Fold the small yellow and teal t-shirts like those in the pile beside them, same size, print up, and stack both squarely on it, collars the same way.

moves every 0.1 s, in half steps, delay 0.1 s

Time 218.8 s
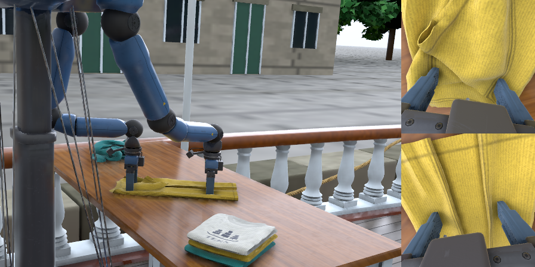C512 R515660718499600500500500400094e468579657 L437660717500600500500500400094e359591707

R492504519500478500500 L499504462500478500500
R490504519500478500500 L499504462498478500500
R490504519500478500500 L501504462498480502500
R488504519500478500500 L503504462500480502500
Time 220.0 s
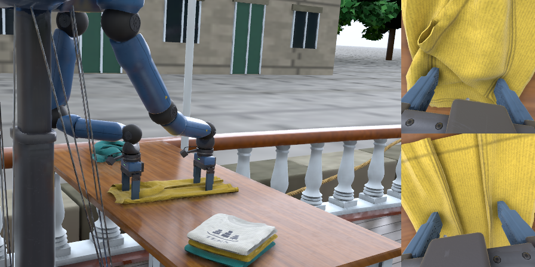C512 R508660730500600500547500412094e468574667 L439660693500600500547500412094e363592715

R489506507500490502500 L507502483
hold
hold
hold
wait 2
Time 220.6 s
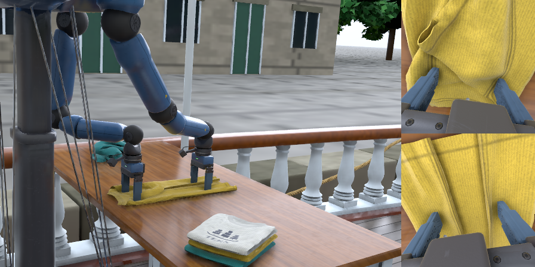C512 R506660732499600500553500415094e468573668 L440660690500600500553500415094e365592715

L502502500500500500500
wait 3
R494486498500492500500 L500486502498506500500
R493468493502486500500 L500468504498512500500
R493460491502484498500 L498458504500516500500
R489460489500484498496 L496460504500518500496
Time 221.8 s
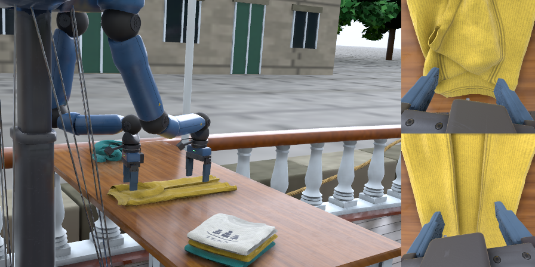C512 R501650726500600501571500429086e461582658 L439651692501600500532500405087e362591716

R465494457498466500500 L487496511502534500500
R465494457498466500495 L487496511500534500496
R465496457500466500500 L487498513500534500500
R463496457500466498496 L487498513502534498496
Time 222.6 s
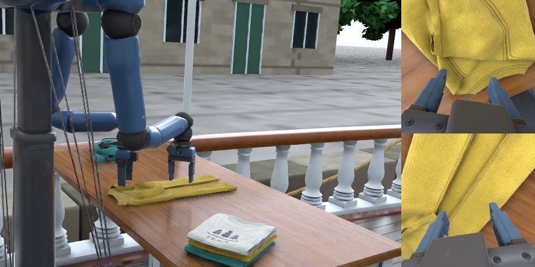C512 R485648707502600501597498475069e447591636 L433649698501600501480501402069e355590716

R465496457500468498500 L489496511502534498500
R465494457500466498496 L487496511502534500495
R465494457498466500500 L487496511502534500500
R465496459498466500496 L487496513502534500496
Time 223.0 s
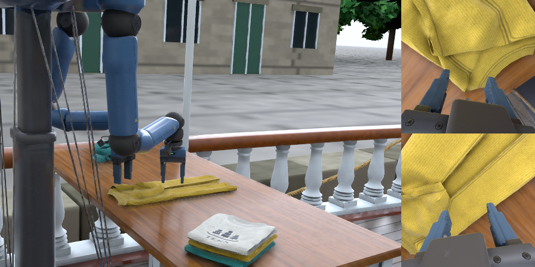C512 R478647698503600502600497501061e441593625 L431649700502600501455502411060e351588716

R465496459500466500500 L489496513500534500500
R463496459500468500495 L489498511500532498496
R455502458500474498500 L489502507502526498500
R445510460500480498496 L492506503502520500496
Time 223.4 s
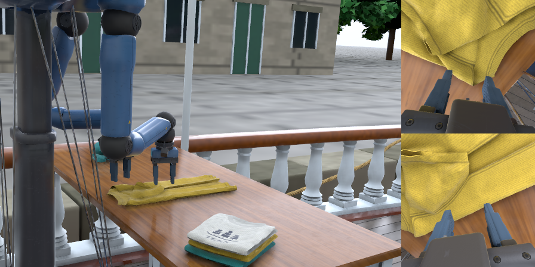C512 R470646689503600502596497527052e436593615 L428648703503600501434503425052e347587716

R443514459500484500500 L494506500502518500500
R443514459500484500496 L496506500502516500496
R443512461500484498500 L496508502502516500500
R443512461500484498496 L494508502500516498496
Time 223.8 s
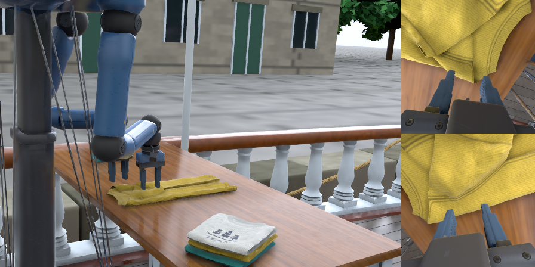C512 R457648680504600503591495540044e433592601 L427649703503600502424504436044e346586716

R443514459500482500500 L494508502500518498500
R447512462500484500500 L494506502502516500500
R466508477500490500500
L500500500500502500500
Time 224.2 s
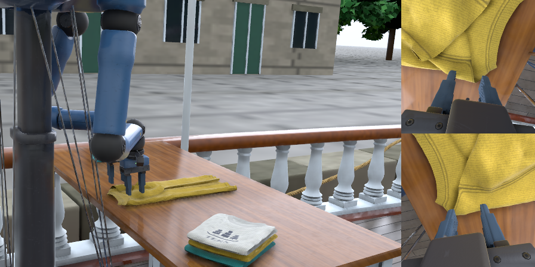C512 R445651671505600503585494552040e435588589 L425651704504600502416505446040e345586717

R500500500
L500500500
R500500500 L500502500
R500508498 L498510498
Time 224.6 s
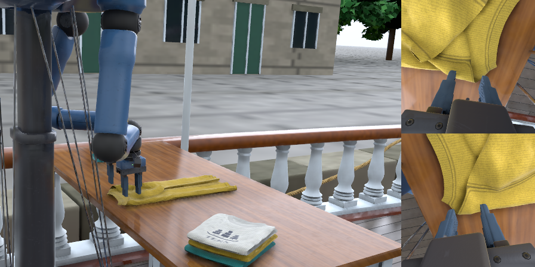C512 R444651670505600504585494553040e436588588 L425651704504600502416505447040e344586717

R500518498498500500500 L498518496
R500522498 L498522496500502500500
R502522500500500502500 L500524498
R502522500 L500522498
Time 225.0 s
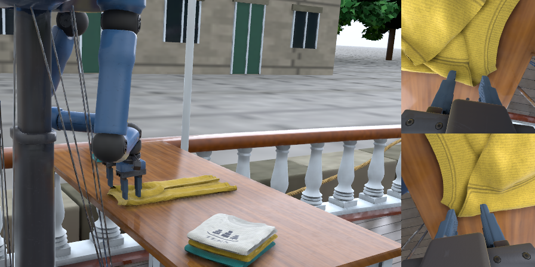C512 R444655670505600503585495553040e436588589 L425655703504600502415505447040e345586717

R500520500 L500520498
R500512498 L498512498
hold
hold
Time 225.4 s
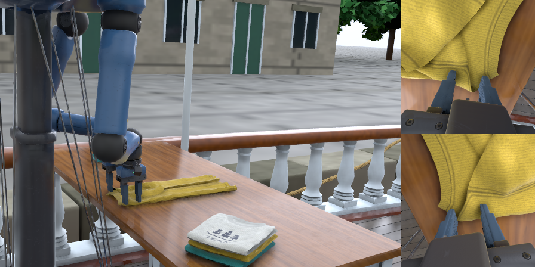C512 R444659670504600503585495553040e436588589 L425659703504600502415505447040e345586717

L500500500
hold
R500502500 L500502500
hold
R500502500 L500502500
L500502500
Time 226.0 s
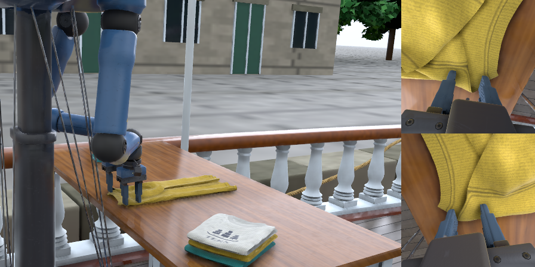C512 R444659670504600503585495553040e435588589 L425659703504600502415505447040e345586717

R500502500 L500502500
L500504500
R500502500
hold
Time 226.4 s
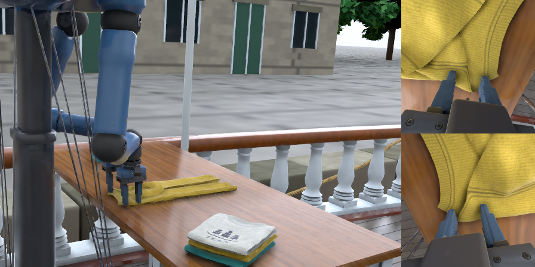C512 R444659670504600503585495553040e435588589 L425660703505600502415505447040e345586717

R500502500
L498504500
R500502500
R500502500498502500496 L500502500500500500495
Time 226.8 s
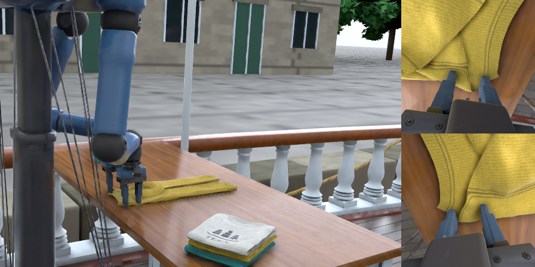C512 R444660670504600503585495553040e436588589 L425660703505600502415505447040e345586717

R502502502 L502502500
R504502502500500500490 L502504502500500500490
R504502502 L504504502
R504502502500500500495 L504502502500500500490
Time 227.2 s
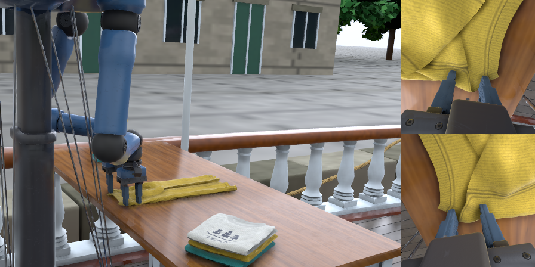C512 R444660670504600502585495552032e435589590 L425660703505600503415506447038e346586717

R504502502 L502504502
R504502502500500500495 L504504502500500502494
R504502502 L504504502
R504502502500500500496 L504504502500500500495
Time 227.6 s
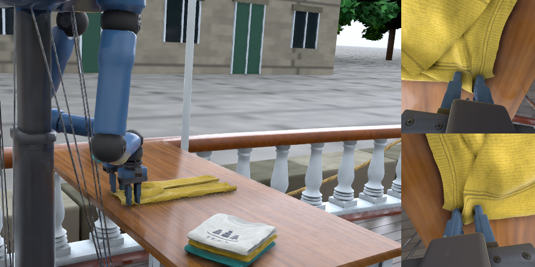C512 R445660670504600502585495552022e435589591 L426660703505600503415506448023e346586717

R506504502 L504504504
R506504502500500500495 L504504504500500502496
R504502502 L504504502
R504502502498500500493 L504504502500500500493
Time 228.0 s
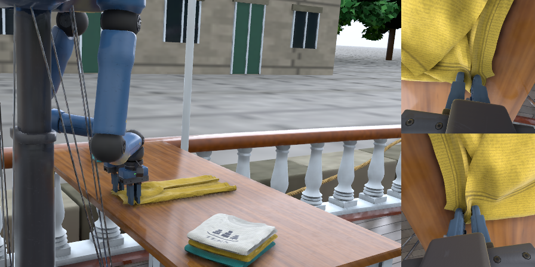C512 R446660671504600503585495552014e435589591 L427660704505600503415506448015e347587716

R506504502498500500493 L506504504498500500493
R506504502 L506504504
L504502502500500500495
hold
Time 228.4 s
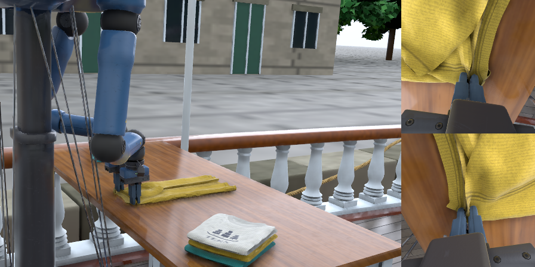C512 R447660672504600502585495552007e434589592 L428660704505600502415505448006e347587715

L502504500
hold
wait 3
R502502500 L502500502500500502500
R502498500502500500500 L502498502
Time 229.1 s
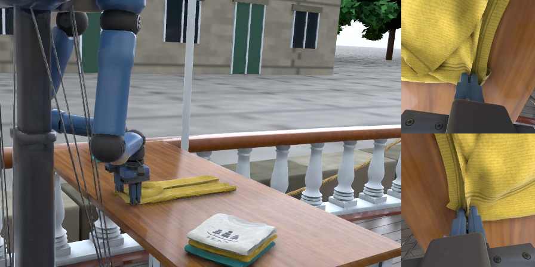C512 R447660672504600502585495552007e434589592 L428660704505600503415506448003e347587715

R502494500 L502496500
R500490498 L502490500
R500480498 L500480500
R500468500 L500470500
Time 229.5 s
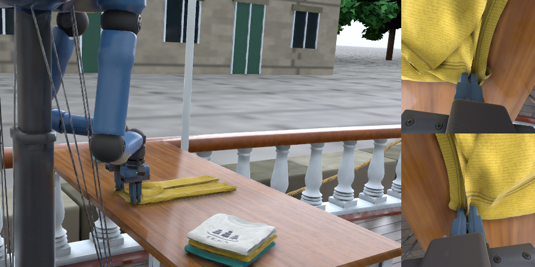C512 R447659672504600503585495552007e434589591 L428658705504600503415505448002e347587715

R500464500 L500464500
R500464500 L500464500
R500464500 L500464500
R500464500 L500464500
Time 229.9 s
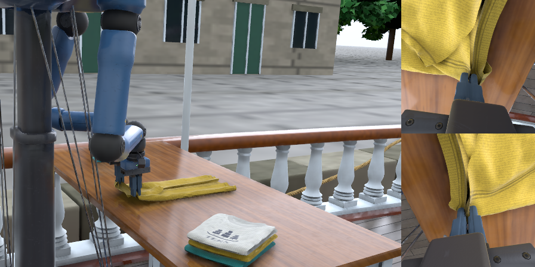C512 R447651672504600503585495552007e434589591 L428651705505600503415505448002e347587715

R500458500 L500458500
R500452500500500498500 L500452500502498500500
R500450500 L500450500502498498500
R500450500502500498500 L500450500
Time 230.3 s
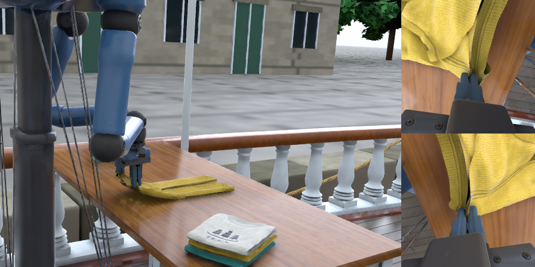C512 R447642672505600503585494552007e434589591 L428642705505600503415506447002e346587716

R500450500 L500450500
R500450498500500498500 L500450500502500498500
R500450500500500498500 L500450500
R500452500500500498500 L500452500502500498500
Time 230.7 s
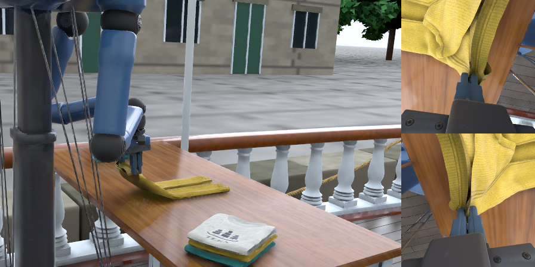C512 R447631671506600504585492552007e435589591 L428630705506600504415508447002e347587716

R502460502502500494500 L504460500502500496500
R504470502505500492500 L506470502505500492500
R506474502505500490500 L504474504505500490500
R506474502505500490500 L504474502505500490500
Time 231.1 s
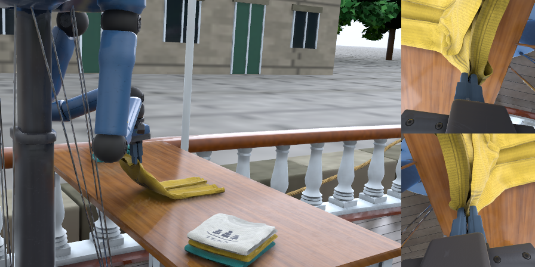C512 R447622672510599507584488552007e436590593 L429622705510599506416512447002e348587717

R506474504507500491500 L506474502507500493500
R506476504505500492500 L506476502507500493500
R502484502502500496500 L504484502
hold
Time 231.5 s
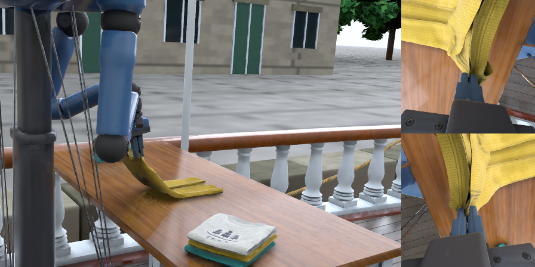C512 R449616672517598511583480552007e437590593 L430616705516598511417519448002e348587719

hold
hold
hold
R519496512502500496500 L517496511502500496500
R538492523502500494500 L536492523502500494500
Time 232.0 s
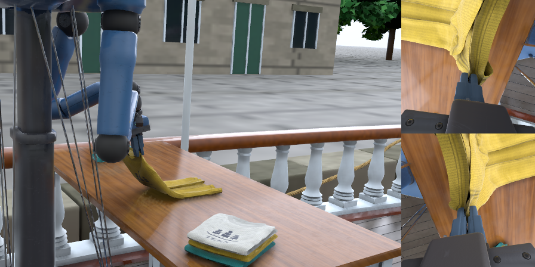C512 R449615673517598511583479552007e437590593 L430615706517598511417520448002e348587719

R544490528502500494500 L544492528502500494500
R544490528502500494500 L544492528504500494500
R544492528502500494500 L542490525505500492500
R542492527504500494500 L542490525504502494500
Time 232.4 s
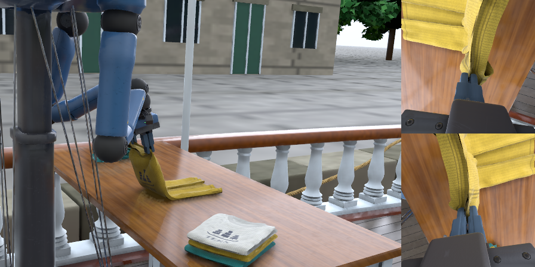C512 R459613679521597513582475551007e435591599 L440613712521597513418525449002e354590714

R544494528502500496500 L546494528
R548496530500500500500 L550498530500500500500
R552498532498500502500 L552500532498498502500
R554500532498500502500 L552498532
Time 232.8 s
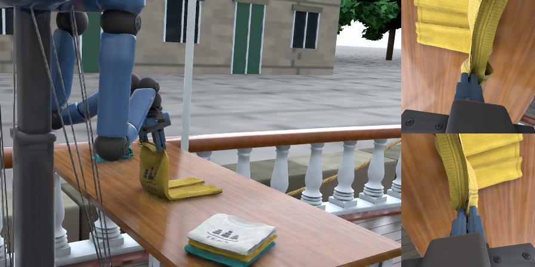C512 R469612685523596514582473551007e435593608 L450612718523596514418527449002e364592710

R552500532498500502500 L552498532500500502500
R550500532498500502500 L550500530498500502500
R546502528498500504500 L546502528498500504500
R542504525498500506500 L542504527498500506500
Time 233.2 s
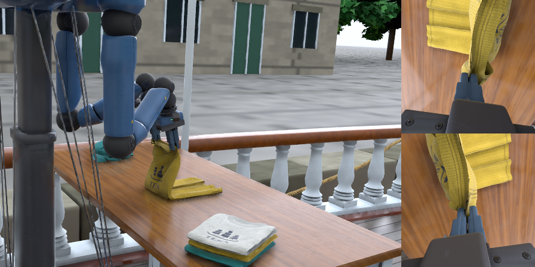C512 R480613692520597512582476552007e438593620 L461613725521597512418524449002e378593710

R540506525498500506500 L540506525498500506500
R540506525498500506500 L542506525496500506500
R542506525496500506500 L542506525496500506500
R538506525496500504500 L538506523498500506500
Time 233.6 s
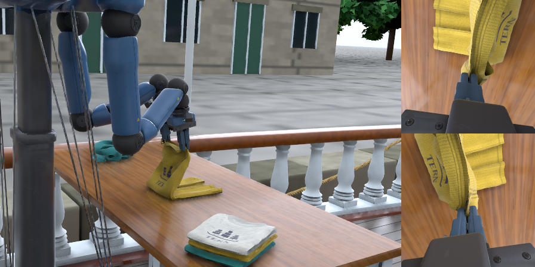C512 R490614698515598510583482552007e444593630 L471614731516598509416518448002e390593712

R523502514 L523504514
R506500502500500500500
R498498498
hold
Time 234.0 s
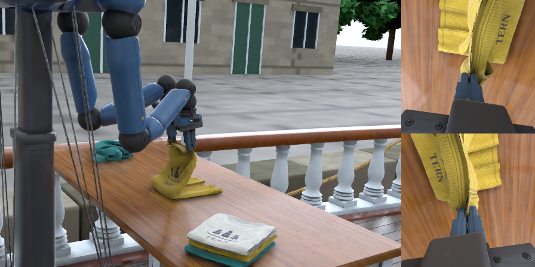C512 R494615701514599508584484552007e448591635 L475615734513599509416516448002e397592714

hold
hold
R502502502
R500512500e500510500 L500512500e500510500
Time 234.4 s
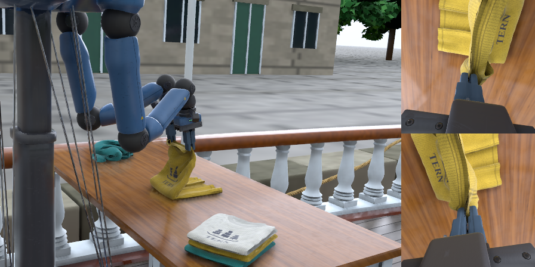C512 R494615701514599508584484552007e448591635 L475615733514599509416516448002e396592713

R500526500e500528500 L500528500e500528500
R498540500e500540500 L498540500e500540500
R500548500e500542498 L500546500e498542500
R500550500e498542498 L500548500e496542500
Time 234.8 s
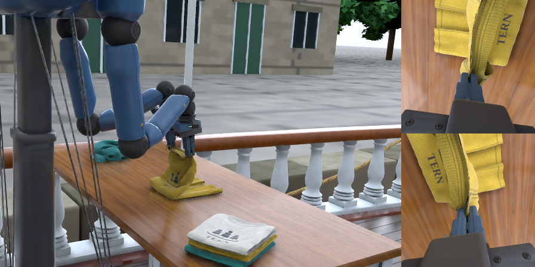C512 R494622701514599508584484552007e447597635 L475622733514599509416516448002e396597713

R500542500e500542500 L500542500e500542500
R500526500e504540504 L500528500e506540502
R500510500
hold
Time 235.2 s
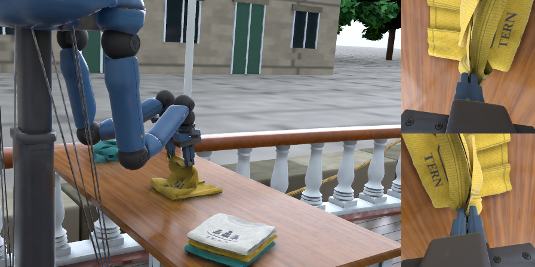C512 R494630701514599508584484552007e447606635 L475630733514599509416516448002e396606713

hold
R498500498
hold
hold
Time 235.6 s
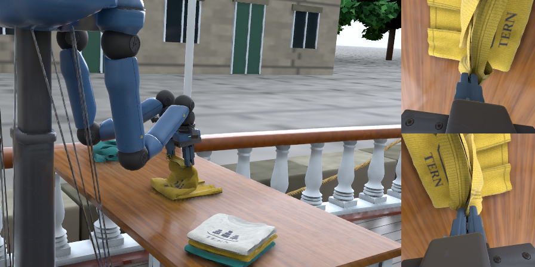C512 R494630701514599508584484552007e448606635 L475630733514599509416516448002e397607714

hold
hold
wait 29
R513508509498500506500 L513510509496500504500
R527518516495502510500 L527518516493500509500
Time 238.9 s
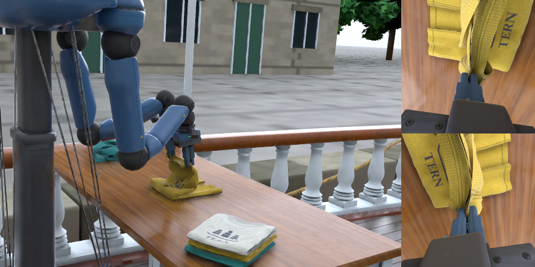C512 R494630701513599508584484553007e447606635 L475630734513599508416516448002e396607713

R534522521493502511500 L532522521493500511500
R534522521493500511500 L534522521493500511500
R533520519493500511500 L532520521493500509500
R529520518493500511500 L531520518493500509500
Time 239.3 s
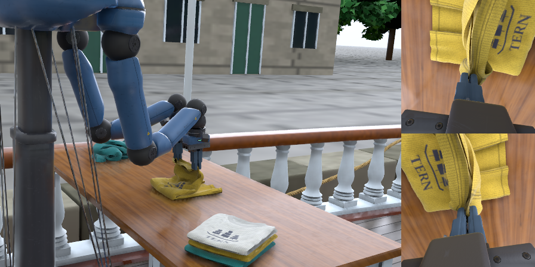C512 R501635705505600503585495552007e454604642 L482635738505600502415505448002e406604717

R525522516493500513500 L525522516491500513500
R521524514491500517500 L523524514491500517500
R521526514489500517500 L521526514488500519500
R523526514488500519500 L521526514488500519500
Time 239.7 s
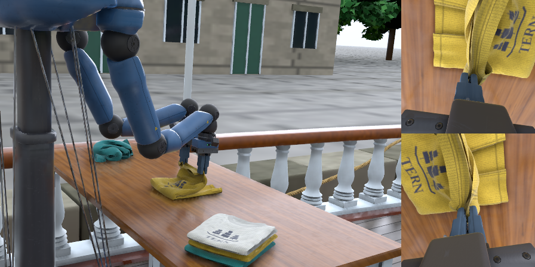C512 R507640709493600496585509552007e461600649 L488640742493600496415492448002e416600721

R521524514488500519500 L521524514489500517500
R521524512489500517500 L519524512489500517500
R515524509491500517500 L515524509489500517500
R511524507491500515500 L511524507491500515500
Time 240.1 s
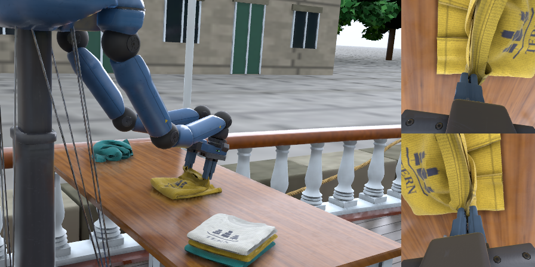C512 R511646712478597487582525551007e471593658 L492646744479597486418475449002e428593726

R509524507491500515500 L510524505491500515500
R509524507491500515500 L510524505491500515500
R510522505491500513500 L509522507493500513500
R510522505493500511500 L509522507493500511500
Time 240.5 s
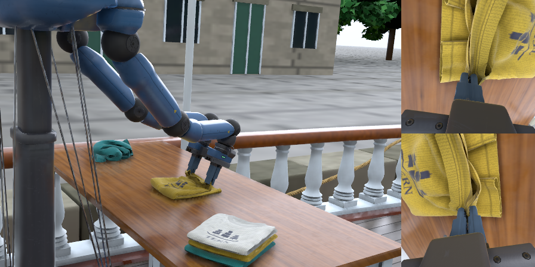C512 R514652713467592480578539548007e480583666 L495652746467592479421462452002e438584731

R506514502495500508500 L506514504493500509500
R500504500498500504500 L500504500
hold
hold
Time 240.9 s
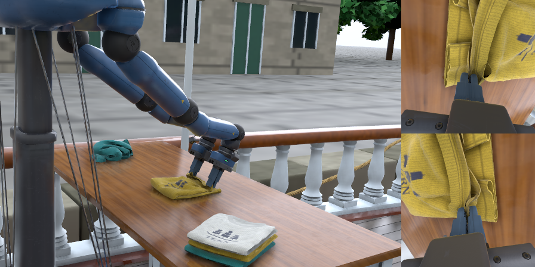C512 R515654714462590477576544547007e486573672 L496654747463590476424456453002e447574735

hold
hold
hold
hold
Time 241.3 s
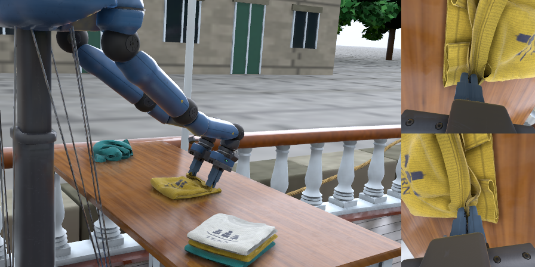C512 R515654714462590477576544547007e486573672 L496654746463590476424456453002e447574734

hold
R500500500500500498500 L506498504502500498500
R502500502500500496506 L509498507504500496511
R502500502502500496500 L509498507
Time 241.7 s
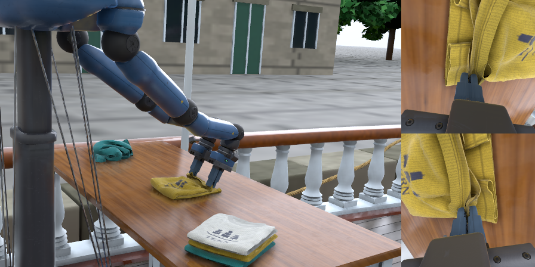C512 R515654714463590477577543547007e486574672 L497654747464590477423457453002e447574735

R502498502502500496519 L506498504502500498524
R502498500 L504496502
R504498502 L502498500500500498500
R504498502502500498500 L504498502502500496500
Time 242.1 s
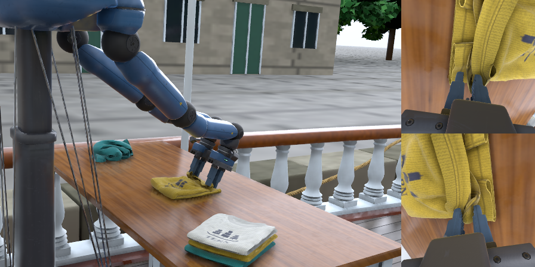C512 R515654714465591478578541548025e485576671 L498654748465591478423459452024e448573735

R504498502502500494500 L504500504502500496500
R510500505505500492500 L509500507505500492500
R519500512507500489500 L517500511507500489500
R523502514507500487500 L521502512509500487500
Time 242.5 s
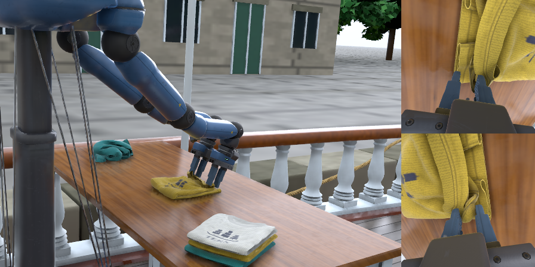C512 R517654715469593481579536549026e484577670 L500654749469593481421464451026e446575734

R523502516509500487500 L523500514509500487500
R523500516509498487500 L523502514507500487500
R525500514509500487500 L523500514507500487500
R523500514507500487500 L523500514509500487500
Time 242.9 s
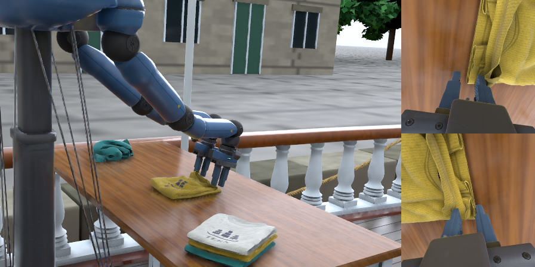C512 R523654719479597487582525551026e483579669 L505654752479597487418475449026e444578733

R523502514507500487500 L521500514509500487500
R523502514509500487500 L521500514509500487500
R521498514509500487510 L521498514507500489510
R515486509507500489500 L513488507507500491500
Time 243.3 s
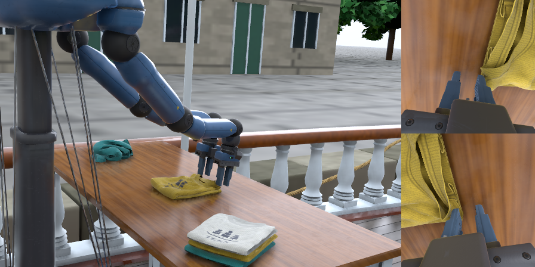C512 R528654722489599493584513552026e482580668 L510654755489599493416487448026e443580733

R509474507505500490521 L504476502507500491520
R504470502505500492500 L498470498505500490500
R504468502505500492520 L498468500505500492530
R506468502505500492500 L498468500505500492500
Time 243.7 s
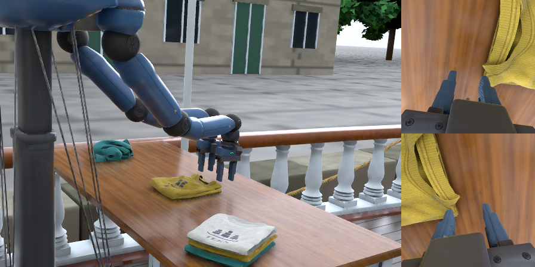C512 R530649723496600497585505552053e480583666 L511649756496600498415495447046e439584731

R504472504504500494500 L500472500505500492500
R502484502502500496500 L500484500
R500494500 L500494500
hold
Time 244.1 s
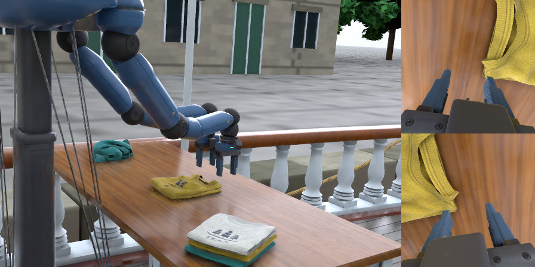C512 R531644724500600500585500553057e478585664 L511644756500600500415500447056e435587729

hold
L498500498
R491504493 L489504491
R479506488 L477506484
R473506486 L473506482
